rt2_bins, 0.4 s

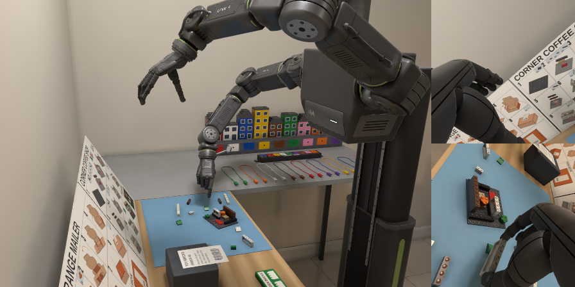R 369 -299 859, 0 -2 -100, 32 95 -2, 29, tips 12 11 104, 13 67 105, 5 37 53, -8 35 48, -18 34 43. L 568 -22 1250, 0 0 -100, -100 0 0, 81, tips 13 10 103, 18 -89 104, 3 -90 105, -11 -90 102, -24 -88 86. Base. Camera 697 897 1412, -27 -92 -29, -96 27 1

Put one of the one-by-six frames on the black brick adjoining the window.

0 123 151 130 128 129 51 213 128 128 128 128 128 128 128 128 128 128 128 128 128 128 128 128 128 128 128 128 128 0 128 128 128 128 128 128 128 128 128 128 128 128 128 128 128 128 128 128
